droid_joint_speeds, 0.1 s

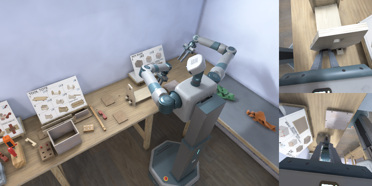R joints 104 74 -100 98 131 -76 -67, 552 -372 1182, 3 64 -77, -100 5 -1, 30. L joints 86 -12 -109 74 88 -96 -6, 546 -89 941, 2 42 -91, 100 -5 0, 25. Torso joints 811. Base. Camera -541 917 2342, 57 -41 -71, -56 -83 3

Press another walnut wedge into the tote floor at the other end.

[0.00, 0.00, 0.00, 0.00, 0.00, 0.00, 0.00, 0.77, -0.02, -0.01, -0.01, -0.04, -0.01, 0.01, -0.02, 1.00, 0.000, 0.000, 0.000, 0.00]
